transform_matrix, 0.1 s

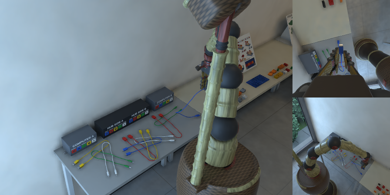R 516 -384 273, 1 -1 -100, -99 10 -1, 15. Base. Camera -592 879 1423, 65 -46 -61, -57 -82 3
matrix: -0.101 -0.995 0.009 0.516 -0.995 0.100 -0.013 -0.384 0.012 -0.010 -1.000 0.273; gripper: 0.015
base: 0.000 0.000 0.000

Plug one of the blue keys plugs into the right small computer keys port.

matrix: -0.074 -0.997 0.008 0.521 -0.997 0.074 -0.011 -0.389 0.011 -0.009 -1.000 0.331; gripper: 0.009
